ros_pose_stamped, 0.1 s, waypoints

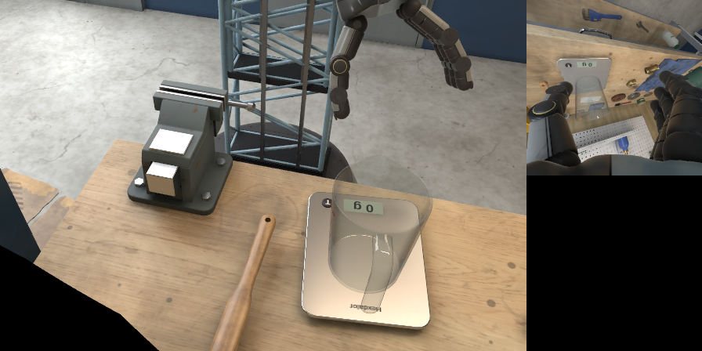R 523 292 178, 43 40 -81, -29 91 30, 145, tips 0 -86 176, 30 83 178, 0 83 178, -30 83 178. Camera 1168 244 633, -68 -16 -72, -24 97 2
pose: {position: {x: 0.5232, y: 0.2920, z: 0.1779}, orientation: {x: -0.103, y: 0.945, z: 0.186, w: 0.247}}
gripper: {position: 0.1452}
thumb: {thumb_x: 0.0000, thumb_y: -0.0856, thumb_z: 0.1762}
index: {index_x: 0.0303, index_y: 0.0831, index_z: 0.1782}
middle: {middle_x: 0.0000, middle_y: 0.0829, middle_z: 0.1780}
ring: {ring_x: -0.0303, ring_y: 0.0833, ring_z: 0.1781}

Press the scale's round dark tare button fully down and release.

finished: true
